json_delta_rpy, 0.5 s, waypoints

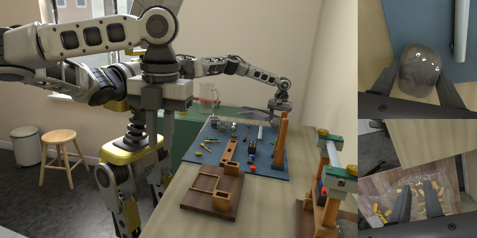R 401 -329 323, 0 0 -100, 95 30 0, 20. L 353 657 63, 0 0 -100, -100 3 0, 56. Base. Camera 696 -662 532, -57 75 -34, 79 61 2

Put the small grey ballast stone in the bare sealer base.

{"right": {"position": {"x": -0.1, "y": -0.3, "z": -0.1}, "rotation": {"roll": 0.1, "pitch": -0.2, "yaw": 0.0}}, "left": {"position": {"x": -8.9, "y": -188.3, "z": 35.3}, "rotation": {"roll": -0.1, "pitch": 0.4, "yaw": 6.1}, "grip": 0.42}, "base": {"forward": -0.1, "left": 0.0, "turn_left": 0.0}}
